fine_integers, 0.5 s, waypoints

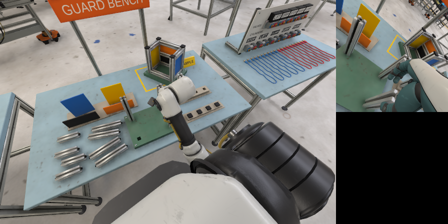R 384 -267 250, 0 -1 -100, 99 -15 0, 49, tips 15 15 124, 24 78 125, 6 79 125, -10 41 65, -22 39 60. Base. Head -35 55. Camera 49 -48 766, 47 -33 -82, -57 -82 0
38435,-26673,25047,23772,20401,-120,4871,1512,1501,12429,2386,7839,12525,637,7905,12548,-1005,4070,6549,-2154,3877,5957,0,0,0,-6094,9587

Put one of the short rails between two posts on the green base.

38463,-26689,25039,23852,20336,-31,4909,1518,1467,12433,2389,7832,12527,634,7911,12544,-1010,4078,6555,-2127,3874,5964,-286,9418,0,-6083,9586
